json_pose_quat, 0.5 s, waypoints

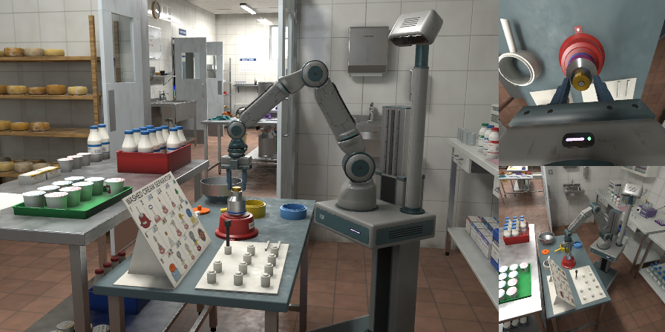R 462 -225 188, 0 0 -100, -77 64 0, 46. Base. Camera 1249 1441 609, -44 -88 -18, -89 45 0
{"arm": {"position": [0.462, -0.225, 0.188], "rotation": [0.000, 0.424, -0.906, 0.002], "gripper": 0.046}, "base": [0.000, 0.000, 0.000]}

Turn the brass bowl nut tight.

{"arm": {"position": [0.462, -0.226, 0.188], "rotation": [-0.001, 0.834, -0.552, 0.003]}}
